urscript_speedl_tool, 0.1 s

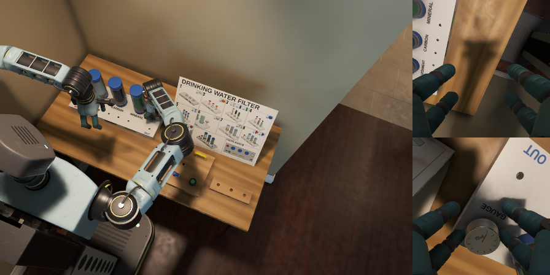R -127 1262 680, 1 100 0, -98 1 -19, 44, tips 19 -31 131, 19 30 131, -19 28 131, -19 -28 131. L -317 1012 528, 1 100 0, -4 0 -100, 56, tips 19 36 130, 19 -36 131, -19 -36 131, -19 36 131. Base. Camera 1322, 7 91 42, 100 -8 0

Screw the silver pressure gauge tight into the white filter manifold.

speedl(in_tool([-0.003, -0.028, -0.001, 0.00, -0.01, -1.64]), a=5) # right
rq_move(145) # right
set_thumb([0.000, 0.000, 0.000]) # right
set_index([0.000, 0.000, 0.000]) # right
set_middle([0.000, 0.010, -0.001]) # right
set_ring([0.000, -0.012, -0.001]) # right
speedl(in_tool([0.000, 0.000, 0.000, 0.00, 0.00, 0.00]), a=5) # left
rq_move(127) # left
set_thumb([0.000, 0.000, 0.000]) # left
set_index([0.000, 0.000, 0.000]) # left
set_middle([0.000, 0.000, 0.000]) # left
set_ring([0.000, 0.000, 0.000]) # left
set_base([0.000, 0.000, 0.00])
